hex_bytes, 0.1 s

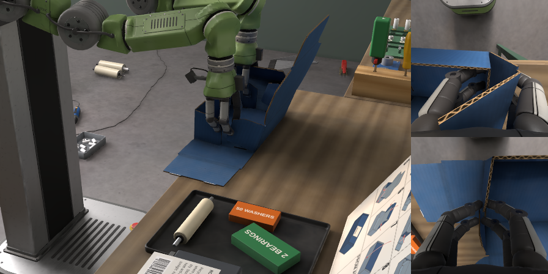R 51 604 1199, 8 100 -3, 41 0 91, 1, tips 18 -1 143, 18 17 145, -18 10 144, -18 -8 143. L 104 614 1428, -3 100 -8, 41 8 91, 17, tips 18 39 146, 18 7 141, -18 7 140, -18 38 149. Base. Camera 1409, 0 46 89, 100 -1 0

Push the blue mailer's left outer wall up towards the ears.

8038027EA7FA80D801EA980079E80F80083C80B80084580D8007BC80E7F78187FA8567FE800FFF8008008008007E98188007E880C800800800800800800
